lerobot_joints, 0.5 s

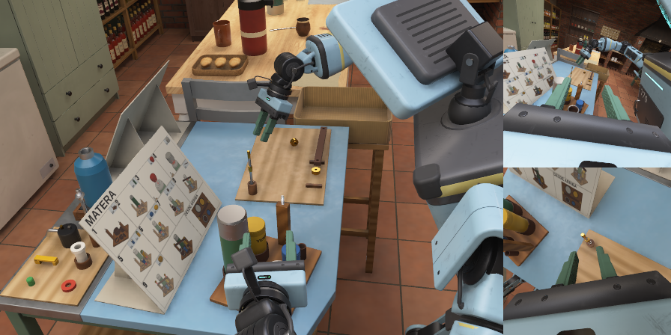R joints 137 62 -117 96 -73 54 -14, 580 -329 205, 36 33 -87, 69 -73 0, 33. L joints 43 52 17 117 -49 75 -36, 407 281 384, 20 -98 -7, -98 -21 5, 57. Torso joints 429. Base. Camera 254 812 909, 25 -78 -57, -96 -25 -8
{"right_j1.pos": 137.1, "right_j2.pos": 61.6, "right_j3.pos": -116.9, "right_j4.pos": 96.3, "right_j5.pos": -73.2, "right_j6.pos": 53.9, "right_j7.pos": -14.4, "right_grip.pos": 30, "left_j1.pos": 42.6, "left_j2.pos": 51.8, "left_j3.pos": 17.1, "left_j4.pos": 116.7, "left_j5.pos": -48.9, "left_j6.pos": 74.6, "left_j7.pos": -36.2, "left_grip.pos": 52, "t1.pos": 429.5, "forward.pos": 0.0, "left.pos": 0.0, "turn_left.pos": 0.0}

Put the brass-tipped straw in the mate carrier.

{"right_j1.pos": 132.9, "right_j2.pos": 56.2, "right_j3.pos": -116.8, "right_j4.pos": 92.7, "right_j5.pos": -74.0, "right_j6.pos": 50.2, "right_j7.pos": -12.9, "right_grip.pos": 30, "left_j1.pos": 42.6, "left_j2.pos": 51.8, "left_j3.pos": 17.1, "left_j4.pos": 116.6, "left_j5.pos": -48.9, "left_j6.pos": 74.6, "left_j7.pos": -36.3, "left_grip.pos": 52, "t1.pos": 429.5, "forward.pos": 0.0, "left.pos": 0.0, "turn_left.pos": 0.0}
